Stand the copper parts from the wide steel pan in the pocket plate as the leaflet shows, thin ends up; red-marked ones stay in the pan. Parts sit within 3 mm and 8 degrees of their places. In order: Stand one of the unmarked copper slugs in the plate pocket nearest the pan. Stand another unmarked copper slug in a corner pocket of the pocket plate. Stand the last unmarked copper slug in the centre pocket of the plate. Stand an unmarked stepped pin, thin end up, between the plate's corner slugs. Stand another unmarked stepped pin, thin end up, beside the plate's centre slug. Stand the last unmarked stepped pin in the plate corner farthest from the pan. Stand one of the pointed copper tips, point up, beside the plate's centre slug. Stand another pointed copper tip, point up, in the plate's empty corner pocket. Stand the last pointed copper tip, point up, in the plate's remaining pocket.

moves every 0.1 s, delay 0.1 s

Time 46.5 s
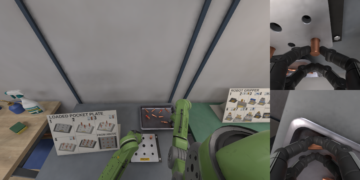C543 R578690348500600500411500454000t519493646i518502645m482505646r482495646e550640276 L501682323516583553404500529012t518513646i518486646m482495645r482505645e447648230

R493501507m500471483r500529483 Lt500501500m500499500r500501500
R494499508t500518491i500475486m500473485r500527485 L499501499t500501500i500498500m500499500r500501500
R495499507t500520490i500473484m500471483r500529483 Lt500502500i500498500m500498500r500502500
R495498505i500473483 Lt500505500i500495500m500494500r500506500
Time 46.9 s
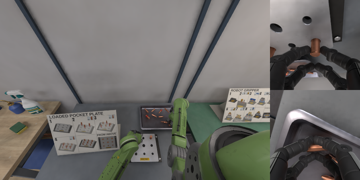C543 R575691351500600500411500454000t519493646i518503646m482505646r482495646e550640279 L501682323516583553404500529016t518516646i518484647m482493646r482507646e447648230

R497492503t500513493i500481489m500479488r500521488 Lt500508500i500494500m500488500r500512500
R499485500500501500500t500499498i500500497m500498497r500502497 Lt500505500i500496500m500488501r500512501
R501480500501511499500t500488500i500515500m500513500r500486500 L500496499t500501500
R502480500502523497500t500486500i500518501m500516500r500484500 L500493499
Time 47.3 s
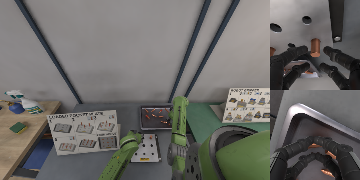C543 R574687352501600500410501456000t519491646i518504645m482506646r482494646e550638280 L501682323516583553404500529028t518523646i518479647m482482646r482518646e447648230

R502483500504532496500t500489501i500515502 L500488499m500498500r500502500
R502487500505535496500m500507501 L499485499
R502489500505537496500 L499479500
R501490500506537496500 L500476501
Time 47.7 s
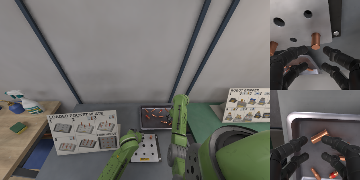C543 R576681353507600504400507500025t519479646i518520646m482521646r482479646e549636279 L501677323516583553404500529027t518522646i518478647m482479646r482521646e448648231

R499492500507537497500 L501475505
R498494501507537497500 L502476509
R498498500508537498500 L502480512
R498503498509537498500 L503484512
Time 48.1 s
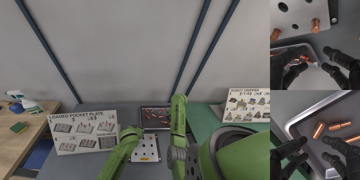C543 R576678354515599508415509551025t519479646i518521647m482521647r482479646e548635277 L502667326516583553404500529027t518522646i518478647m482479646r482521646e450646235

R499507497510536498500 L503489510
R500510495510534498500 L502492507
R500511496507523499500 L500495503
R499511497503510500500
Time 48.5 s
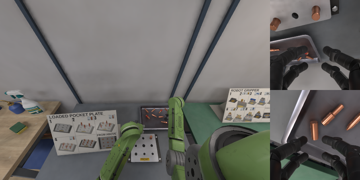C543 R576682353522597511450502586026t519479646i518521647m482521647r482479646e546636272 L503663330516583553404500529027t518522646i518478647m482479646r482521646e454645240

R499507499501502500500
hold
hold
hold
R501501499500498500500
